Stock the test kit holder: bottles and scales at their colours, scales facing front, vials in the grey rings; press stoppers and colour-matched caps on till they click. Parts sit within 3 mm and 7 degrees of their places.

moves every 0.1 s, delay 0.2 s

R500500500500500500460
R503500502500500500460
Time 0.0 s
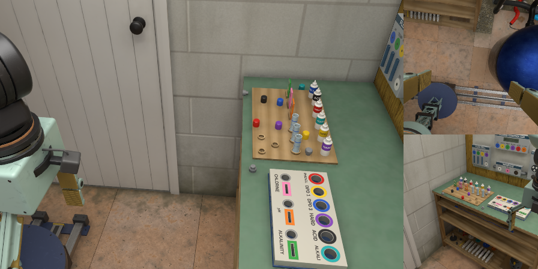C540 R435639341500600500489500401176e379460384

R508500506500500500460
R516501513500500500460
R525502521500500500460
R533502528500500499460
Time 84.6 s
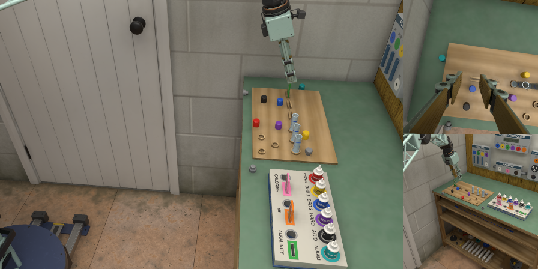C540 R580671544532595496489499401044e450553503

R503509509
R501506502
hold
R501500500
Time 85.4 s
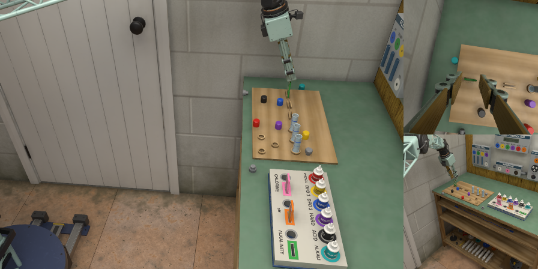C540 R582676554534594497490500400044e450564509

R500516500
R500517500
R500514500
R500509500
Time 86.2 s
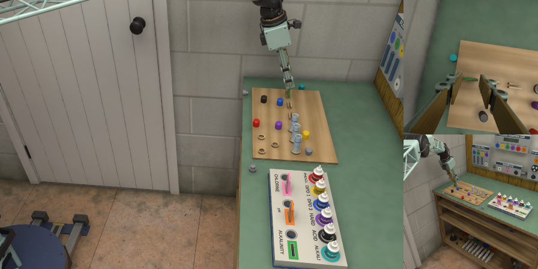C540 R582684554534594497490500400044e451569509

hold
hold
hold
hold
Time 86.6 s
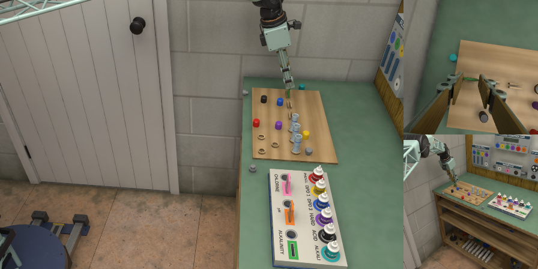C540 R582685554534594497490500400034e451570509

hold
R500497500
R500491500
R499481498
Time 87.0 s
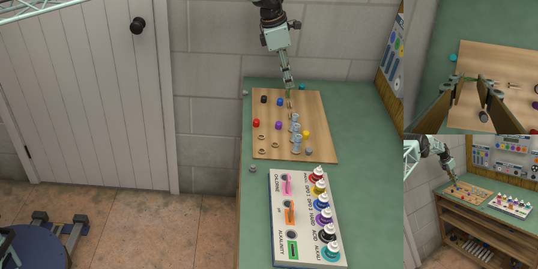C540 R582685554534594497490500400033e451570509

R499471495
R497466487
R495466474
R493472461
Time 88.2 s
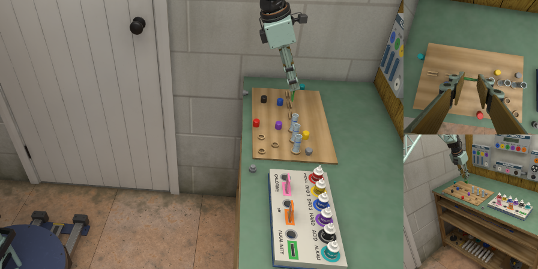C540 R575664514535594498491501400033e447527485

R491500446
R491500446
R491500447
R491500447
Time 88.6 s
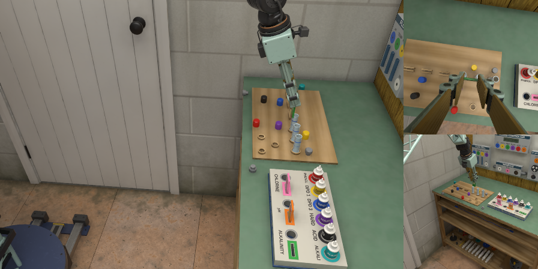C540 R571664491535593497490501401033e446518472

R490499446
R490500447
R491500447
R491500447
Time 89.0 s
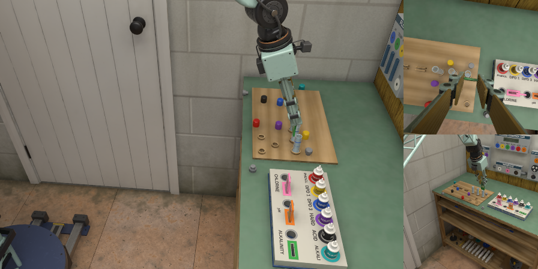C540 R567664467535594497490501401033e445512458

R490500446
R491500446
R491500447
R491500447
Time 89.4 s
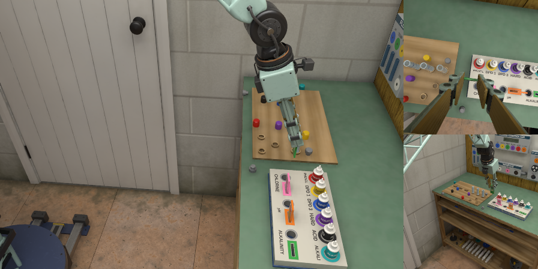C540 R563664443535594497490501401033e444508444

R491500447
R491500446
R491500446
R491501446
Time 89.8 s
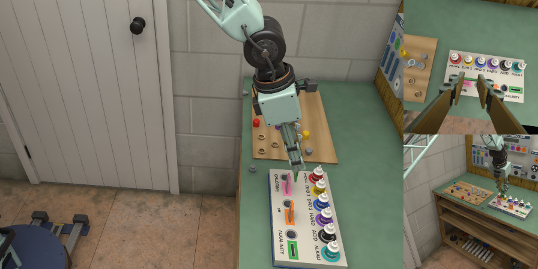C540 R559664420535594497490501401033e442506429

R491504447
R491509449
R491514452
R493518461
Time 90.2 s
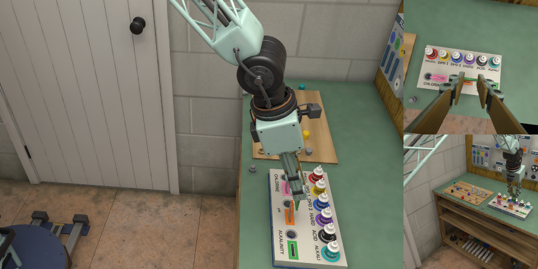C540 R555665396534594497490501401033e440506415

R496521474
R498520487
R499513496
R499506500
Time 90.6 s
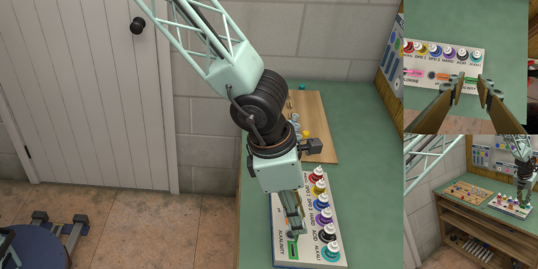C540 R552672379534594498490501401033e441512403

hold
hold
hold
R500502500
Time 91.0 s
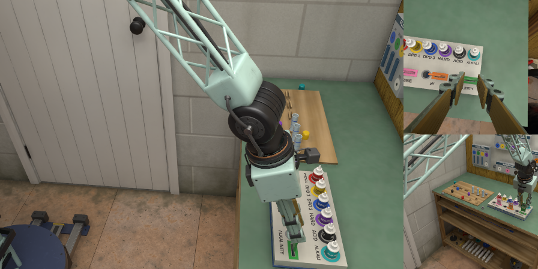C540 R552676378534594497490500401033e442514403

R500505499
R500507499
R500508500
R500508500
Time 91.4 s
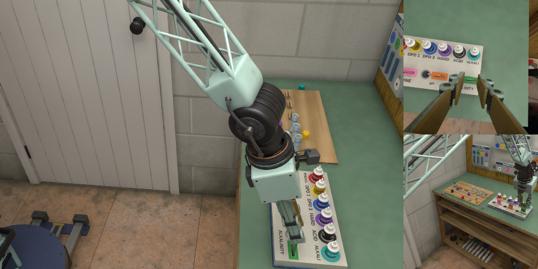C540 R552677378534594497490500401033e442515403

R500507500
R499507500
R499508500
R500510500
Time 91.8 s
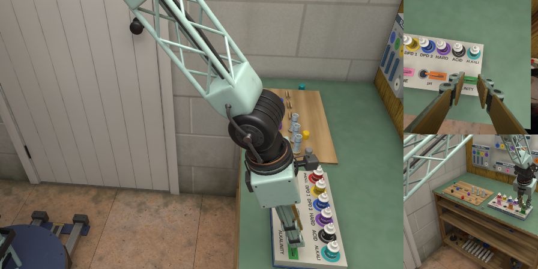C540 R552680378534594497490500401033e443517402

R500510500
R500508500
R500506500
hold
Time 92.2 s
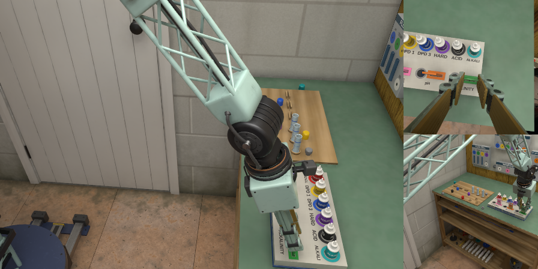C540 R552684378534594497490500401033e445519402

hold
hold
hold
hold
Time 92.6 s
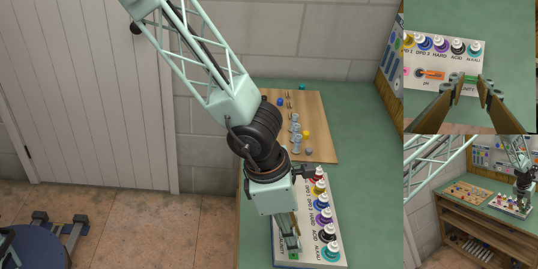C540 R552686378534594497490500401033e445520402

R500500500500500500510
R500500500500500500507
hold
hold
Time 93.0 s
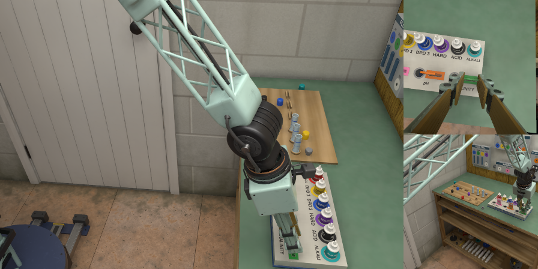C540 R552686378534594497490500401033e445520402

R500499500
R500493500
R500486501
R500475503
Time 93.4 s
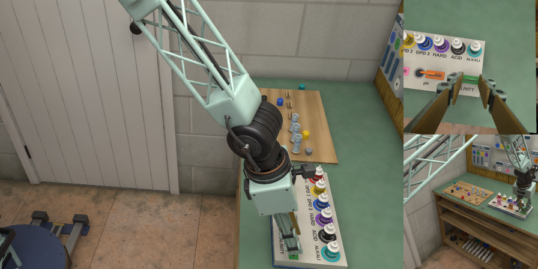C540 R552686378534594497490500401040e445520402

R502469507
R505469517500501501500
R508477530500503501500
R511486542500507502500
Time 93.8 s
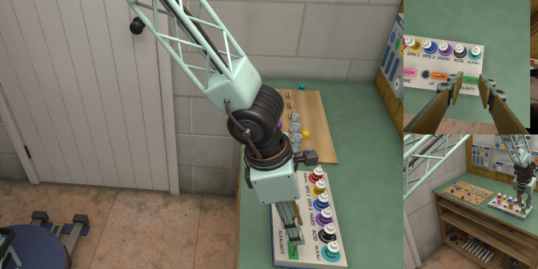C540 R552676379535594497490500401040e442514404

R512492550500510503494
R513498554500513503500
R514501554501515503500
R513500553501515504500
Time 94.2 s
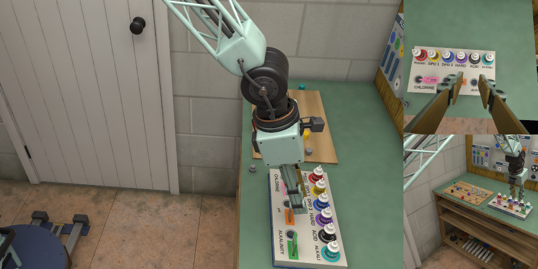C540 R556668396532595494480500402038e443510417

R513499553502516504500
R513500554502517503500
R513501554502517503500
R513501554502516503500
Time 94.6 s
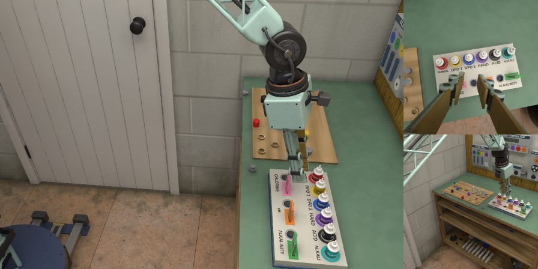C540 R562668420524596489458500409034e448515434

R513501553502516502500
R514502553503515502500
R513504553503513502500
R513508551503510501500
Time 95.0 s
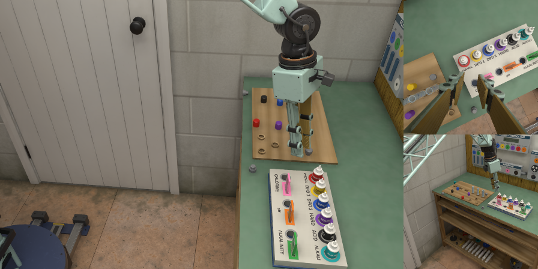C540 R568668443516598486436499424034e453525450

R512510547502508500500
R509514535501505500500
R506516524
R503513511
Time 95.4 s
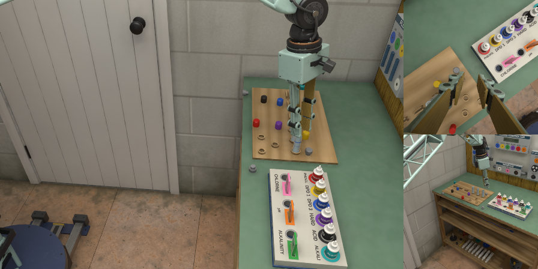C540 R573671466510598486423499436034e457540462

R502508504
hold
R500502500
hold
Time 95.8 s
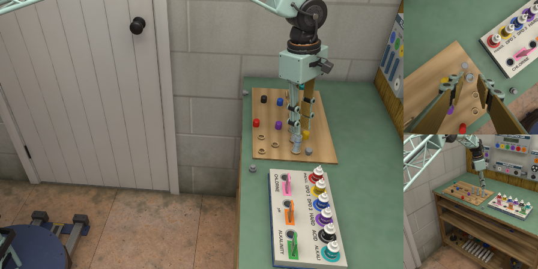C540 R574676472510598486422499437034e459547466

hold
R500505500
R500510500
R500515500
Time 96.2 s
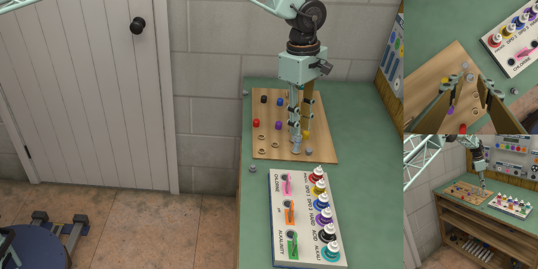C540 R574676472510599486422499437034e459546466

R500516500
R500513500
R500509500
R500505500
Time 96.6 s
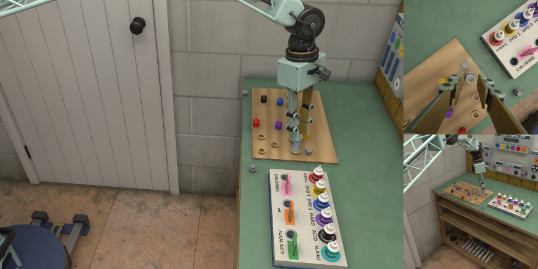C540 R574682472510599486423499437034e460550466

R500503500
R500502500
R500500500501500500484
hold
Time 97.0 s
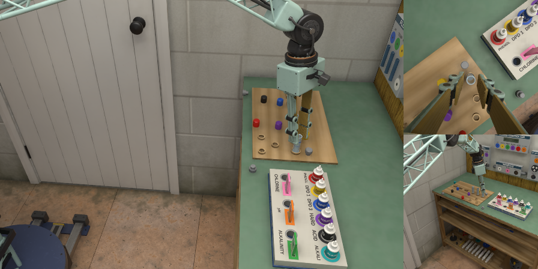C540 R574685472510599486423499437034e460551466

hold
hold
hold
R500494500
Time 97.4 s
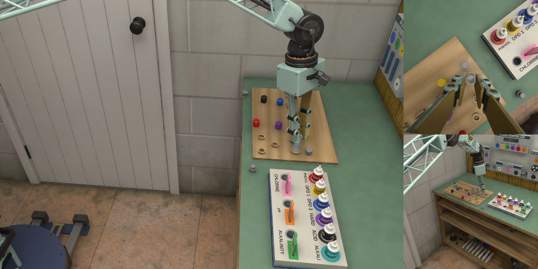C540 R574685472510599487422500437021e460551466

R500487499
R499474497
R499464494
R496457486500501500500
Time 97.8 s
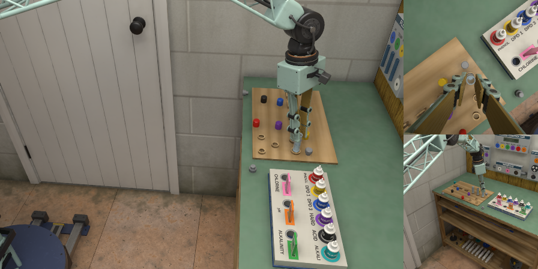C540 R574682472511599487423500437021e460549466

R494459476
R491466464500502501500
R490475456500504502500
R488485451500505502500
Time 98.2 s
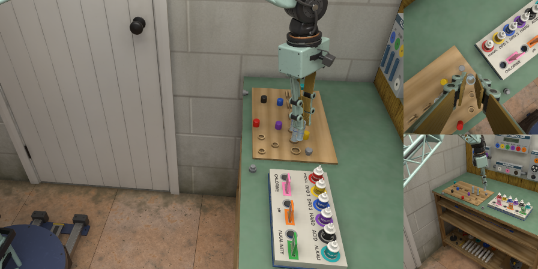C540 R573666466512598487422501437021e456535462

R487492448499506501500
R487497447499506501500
R488498448499506501500
R488500447499507501500
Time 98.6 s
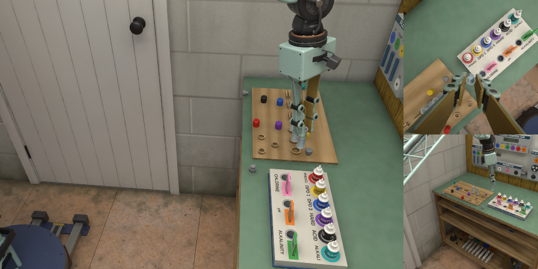C540 R568658445510599487418501443021e452525450

R487501447499507501500
R488501447500506500500
R487503448500505500500
R487509449499505500500
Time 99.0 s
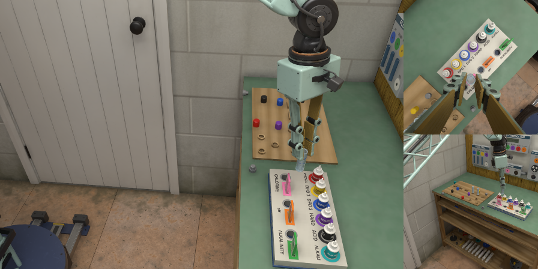C540 R563658422508599486413500451021e450520437

R488517452499505501500
R491526459
R493532468499501500500
R496531481
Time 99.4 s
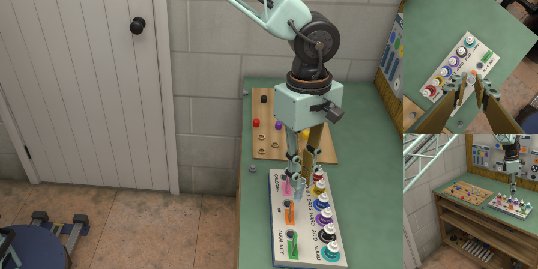C540 R557662400507599486409501458021e449520424

R498526492
R499518498
R499510500
R499504501
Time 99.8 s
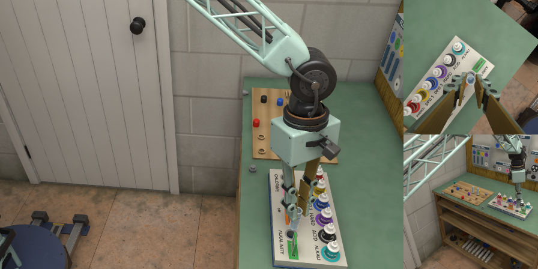C540 R555675390507599486409500459021e452527417

hold
R501500500
hold
hold
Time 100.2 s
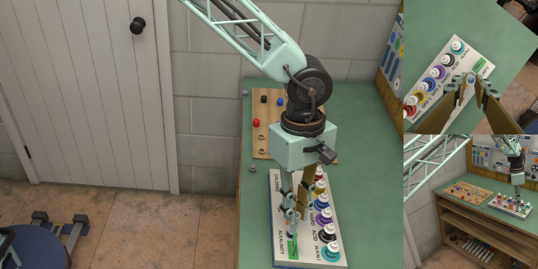C540 R555678390507599485409500459021e452528418

R500502500
R499504499
R500506499
R500507500
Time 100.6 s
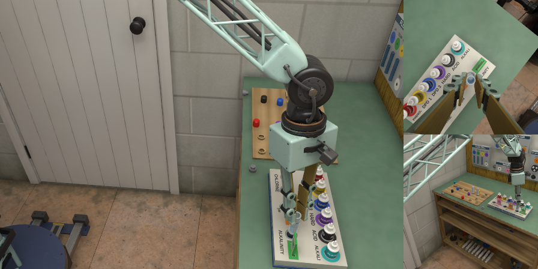C540 R555678390507599485409500459021e452528418

R500508500
R500509500
R500510500
R500511500
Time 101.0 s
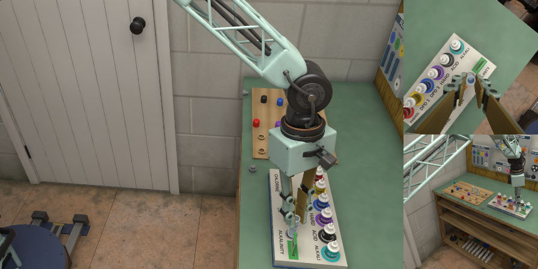C540 R555681389507599485409500459021e453530417

R500509500
R500507500
hold
hold
